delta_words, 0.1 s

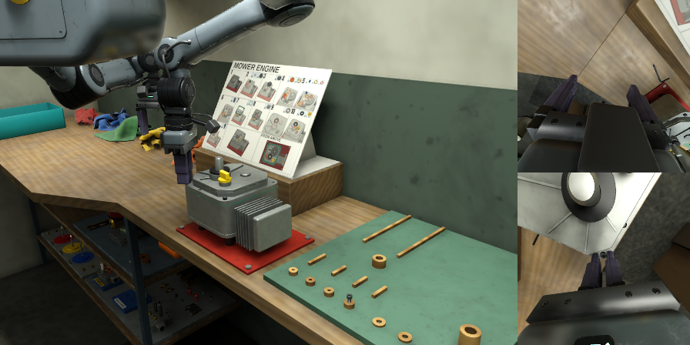R -192 376 1017, 0 100 0, -20 0 -98, 13. L -304 328 1286, 0 100 0, 94 0 -34, 94. Base. Camera 521, -1 34 94, 100 4 0

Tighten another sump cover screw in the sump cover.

R near 5 ccw 28 L right 0 B500500500
